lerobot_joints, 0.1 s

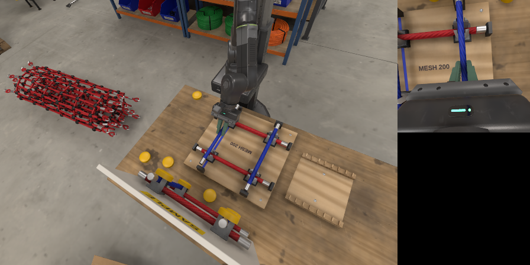R joints -31 25 111 -36 23 61, 516 150 79, 47 1 -88, 1 -100 0, 14. Torso joints 372. Base. Camera 887 381 817, -37 -37 -85, -54 83 -12
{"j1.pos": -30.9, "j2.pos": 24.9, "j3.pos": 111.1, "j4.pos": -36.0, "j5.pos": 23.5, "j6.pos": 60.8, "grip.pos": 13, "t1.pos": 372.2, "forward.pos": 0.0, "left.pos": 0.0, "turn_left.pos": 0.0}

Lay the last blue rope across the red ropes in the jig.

{"j1.pos": -30.7, "j2.pos": 25.6, "j3.pos": 111.8, "j4.pos": -38.0, "j5.pos": 22.3, "j6.pos": 62.9, "grip.pos": 0, "t1.pos": 372.2, "forward.pos": 0.0, "left.pos": -0.1, "turn_left.pos": 0.0}
